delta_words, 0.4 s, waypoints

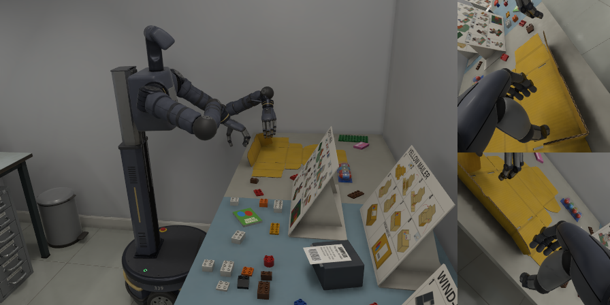R 14 605 1706, 0 100 0, 100 0 9, 47, tips 15 16 124, 21 77 125, 4 78 125, -12 78 122, -28 81 109. L 170 626 1903, 4 100 0, 9 0 100, 62, tips 15 -8 124, 21 -85 125, 4 -85 125, -12 -86 122, -28 -88 109. Base. Camera 726, -2 36 93, 100 5 0

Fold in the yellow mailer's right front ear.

R right 0 open 1t500500500i500500500m500499500r500500500l500501500 L left 18 down 87 near 5 tipnear 1 cw 3 tipright 6 open 1t500501500i500500500m500499500r500500500l500500500 B500500500
